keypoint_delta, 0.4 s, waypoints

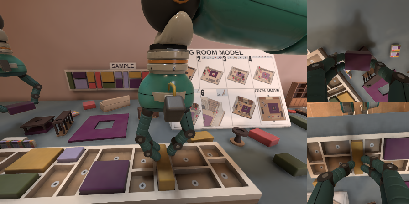R 20 159 172, 0 100 1, -100 0 -5, 12, tips 0 -15 146, 12 15 147, -12 13 147. L -434 122 331, 0 100 1, 48 -1 87, 52, tips 0 35 145, 12 -34 147, -12 -34 146. Base. Camera 228, 0 33 94, 100 0 0

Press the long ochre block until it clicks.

R499504500489499499512499500t500508500i500492500m500491500 L500500500493499487507499512t500485497i500513498m500513498 B500500500
